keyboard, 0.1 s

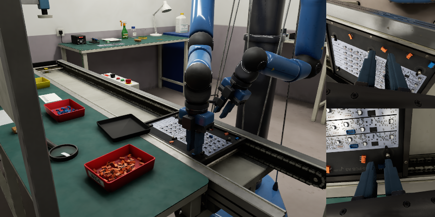R 96 410 710, 0 100 0, 73 0 -69, 18. L 207 362 881, -35 90 25, 57 42 -70, 20. Base. Camera 1215, 0 37 93, 100 0 0

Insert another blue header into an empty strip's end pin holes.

R> e2
